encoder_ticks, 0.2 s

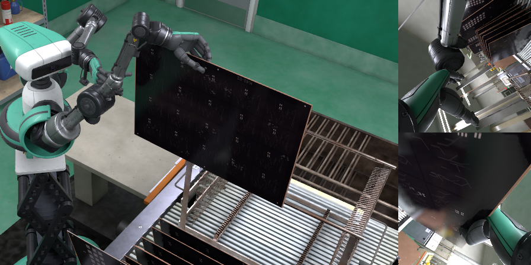R joints 139 25 -33 28 30 -96 -82, 474 -463 782, 55 -70 -47, 76 65 -9, 0, tips 16 37 123, 21 48 123, 4 47 124, -12 46 121, -27 49 109. L joints 134 10 -76 111 50 -47 -2, 274 -249 602, 91 -40 -1, 40 91 -1, 96, tips 15 12 123, 21 -106 124, 4 -106 125, -13 -107 122, -28 -104 102. Torso joints 442. Camera 43 -1737 1606, 26 74 -62, 96 -25 10
3626,2336,1668,2364,2386,961,1120,0,16,37,123,21,48,123,4,47,124,-12,46,121,-27,49,109,3575,2165,1186,3312,2619,1518,2030,96,15,12,123,21,-106,124,4,-106,125,-13,-107,122,-28,-104,102,442

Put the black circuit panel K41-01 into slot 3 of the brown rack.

3622,2339,1669,2378,2386,960,1121,0,12,70,105,19,30,113,5,35,116,-12,44,121,-27,49,109,3566,2150,1168,3272,2621,1552,1992,96,15,12,123,21,-106,124,4,-106,125,-13,-107,122,-28,-104,102,442
